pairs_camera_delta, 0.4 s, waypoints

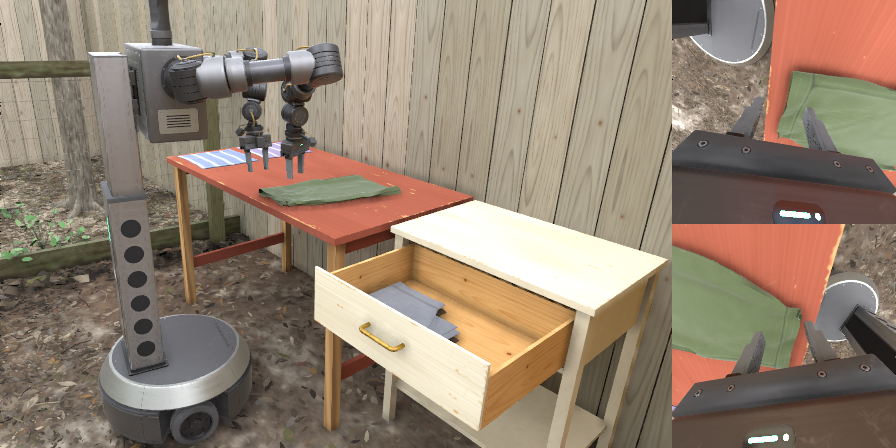R -144 -182 1822, -3 89 45, -51 37 -78, 56. L -292 -212 1935, 7 97 24, 80 -20 57, 56. Base. Camera 1422, 3 -93 -36

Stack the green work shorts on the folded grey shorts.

R: position x=-41 y=+32 z=+35 rotation rx=+1.6 ry=+14.1 rz=+16.4 | L: position x=+21 y=+22 z=+24 rotation rx=-2.5 ry=-2.5 rz=-3.1 | base forward=+0 left=+0 turn_left=+0.0
